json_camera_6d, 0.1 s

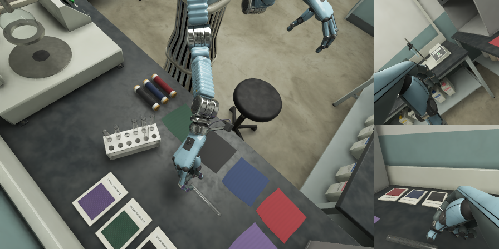R 27 187 658, 35 75 56, -65 63 -43, 10, tips 17 65 127, 16 112 127, 6 69 81, -9 63 72, -20 61 62. L 440 -324 743, -14 43 89, -71 -67 21, 108, tips 16 -23 126, 25 -155 127, 6 -155 127, -11 -156 122, -28 -156 103. Camera 754, 14 -44 -89
{"right": {"position": [0.027, 0.187, 0.658], "rotation": [0.671, 0.220, -0.708, -0.654, 0.625, -0.426], "gripper": 0.010, "thumb": [0.017, 0.065, 0.127], "index": [0.016, 0.112, 0.127], "middle": [0.006, 0.069, 0.081], "ring": [-0.009, 0.063, 0.072], "little": [-0.020, 0.061, 0.062]}, "left": {"position": [0.440, -0.324, 0.743], "rotation": [-0.690, 0.601, -0.403, -0.710, -0.671, 0.215], "gripper": 0.108, "thumb": [0.016, -0.023, 0.126], "index": [0.025, -0.155, 0.127], "middle": [0.006, -0.155, 0.127], "ring": [-0.011, -0.156, 0.122], "little": [-0.028, -0.156, 0.103]}}

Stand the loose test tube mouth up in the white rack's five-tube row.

{"right": {"position": [0.028, 0.198, 0.676], "rotation": [0.639, 0.237, -0.732, -0.688, 0.602, -0.405], "gripper": 0.009, "thumb": [0.016, 0.065, 0.127], "index": [0.016, 0.113, 0.127], "middle": [0.007, 0.068, 0.081], "ring": [-0.009, 0.063, 0.071], "little": [-0.020, 0.061, 0.063]}, "left": {"position": [0.440, -0.324, 0.743], "rotation": [-0.690, 0.601, -0.404, -0.710, -0.671, 0.214], "gripper": 0.108, "thumb": [0.016, -0.023, 0.126], "index": [0.025, -0.155, 0.127], "middle": [0.006, -0.155, 0.127], "ring": [-0.011, -0.156, 0.122], "little": [-0.028, -0.156, 0.103]}}
